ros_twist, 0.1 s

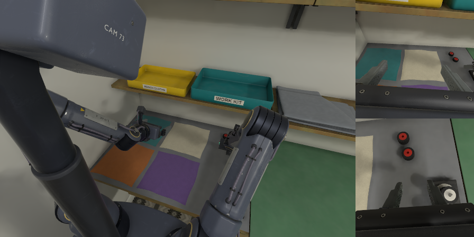R 615 -234 75, 57 0 -82, 0 -100 0, 49. L 452 105 283, 90 -6 -44, -7 -100 0, 110. Base. Camera -117 -180 819, 74 24 -62, 32 -95 1

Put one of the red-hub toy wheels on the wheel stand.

right_twist: {linear: {x: 0.161, y: 0.027, z: -0.094}, angular: {x: 0.00, y: 0.00, z: 0.00}}
right_gripper: {position: 0.049}
left_twist: {linear: {x: 0.000, y: 0.000, z: 0.000}, angular: {x: 0.00, y: 0.00, z: 0.00}}
left_gripper: {position: 0.110}
cmd_vel: {linear: {x: 0.000, y: 0.000}, angular: {z: 0.00}}
